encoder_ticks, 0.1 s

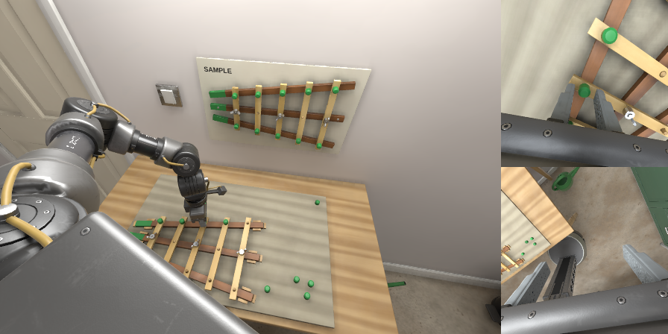R joints -29 140 46 109 -77 41 146, 453 -358 539, 0 0 -100, 0 -100 0, 110. L joints 68 60 -111 105 -53 -20 -99, 380 416 60, 0 0 -100, -76 -65 0, 30. Torso joints 925. Base. Head 33 47. Camera 118 43 781, 58 37 -73, 54 -84 0
1715,3641,2567,3292,1169,2509,3710,110,2825,2729,789,3246,1441,1819,923,30,925,0,0,2048,2421,2578

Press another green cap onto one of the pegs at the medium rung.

1714,3642,2567,3291,1169,2509,3710,110,2835,2735,793,3257,1426,1822,931,30,925,0,0,2048,2421,2578
